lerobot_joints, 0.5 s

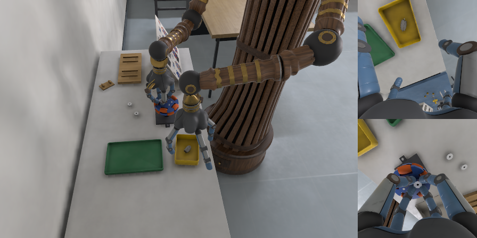R joints 23 22 -45 88 16 -103 142, 659 -139 125, 0 0 -100, -48 -88 0, 20, tips 0 -20 178, 21 -1 179, 1 20 178, -19 1 178. L joints 28 67 -97 70 61 -80 25, 791 178 183, 7 15 -99, -92 39 -1, 148, tips 0 84 179, 146 0 158, 0 -84 179, -146 0 157. Torso joints 581. Base. Camera 1259 535 991, -49 -45 -75, -69 72 2
{"right_j1.pos": 23.2, "right_j2.pos": 22.1, "right_j3.pos": -44.9, "right_j4.pos": 87.7, "right_j5.pos": 15.8, "right_j6.pos": -103.1, "right_j7.pos": 141.8, "right_grip.pos": 10, "right_thumb_x.pos": 0.0, "right_thumb_y.pos": -19.6, "right_thumb_z.pos": 178.1, "right_index_x.pos": 20.8, "right_index_y.pos": -1.0, "right_index_z.pos": 178.6, "right_middle_x.pos": 1.0, "right_middle_y.pos": 20.2, "right_middle_z.pos": 178.2, "right_ring_x.pos": -19.1, "right_ring_y.pos": 0.8, "right_ring_z.pos": 178.4, "left_j1.pos": 27.8, "left_j2.pos": 66.8, "left_j3.pos": -96.9, "left_j4.pos": 70.3, "left_j5.pos": 60.6, "left_j6.pos": -79.7, "left_j7.pos": 25.3, "left_grip.pos": 76, "left_thumb_x.pos": 0.0, "left_thumb_y.pos": 84.0, "left_thumb_z.pos": 179.2, "left_index_x.pos": 145.7, "left_index_y.pos": 0.0, "left_index_z.pos": 157.8, "left_middle_x.pos": 0.1, "left_middle_y.pos": -83.7, "left_middle_z.pos": 178.6, "left_ring_x.pos": -146.1, "left_ring_y.pos": 0.0, "left_ring_z.pos": 157.5, "t1.pos": 580.7, "forward.pos": 0.0, "left.pos": 0.0, "turn_left.pos": 0.0}

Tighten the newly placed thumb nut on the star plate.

{"right_j1.pos": 25.9, "right_j2.pos": 23.5, "right_j3.pos": -49.2, "right_j4.pos": 88.2, "right_j5.pos": 17.9, "right_j6.pos": -103.3, "right_j7.pos": 127.1, "right_grip.pos": 11, "right_thumb_x.pos": 0.0, "right_thumb_y.pos": -19.5, "right_thumb_z.pos": 177.3, "right_index_x.pos": 20.2, "right_index_y.pos": -0.7, "right_index_z.pos": 177.5, "right_middle_x.pos": 1.0, "right_middle_y.pos": 20.8, "right_middle_z.pos": 177.2, "right_ring_x.pos": -19.4, "right_ring_y.pos": 0.6, "right_ring_z.pos": 177.3, "left_j1.pos": 27.8, "left_j2.pos": 66.9, "left_j3.pos": -96.9, "left_j4.pos": 70.2, "left_j5.pos": 60.7, "left_j6.pos": -79.7, "left_j7.pos": 25.3, "left_grip.pos": 76, "left_thumb_x.pos": 0.0, "left_thumb_y.pos": 84.1, "left_thumb_z.pos": 179.2, "left_index_x.pos": 146.3, "left_index_y.pos": 0.0, "left_index_z.pos": 157.7, "left_middle_x.pos": 0.1, "left_middle_y.pos": -83.3, "left_middle_z.pos": 178.6, "left_ring_x.pos": -145.9, "left_ring_y.pos": 0.0, "left_ring_z.pos": 158.2, "t1.pos": 580.0, "forward.pos": 0.1, "left.pos": 0.0, "turn_left.pos": 0.0}
